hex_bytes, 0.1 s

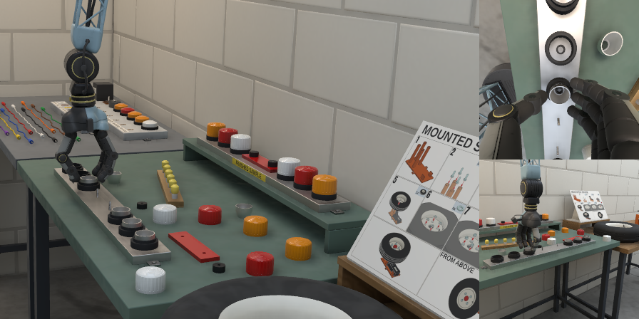R -365 536 1961, 5 100 2, 91 -6 40, 44, tips 0 -34 176, 30 28 177, 0 34 179, -30 28 177. Camera 1448, 1 24 97, 100 -5 0

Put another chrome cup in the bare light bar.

7EC8207827FF8057ACA4380080080080080080080080080080080C807
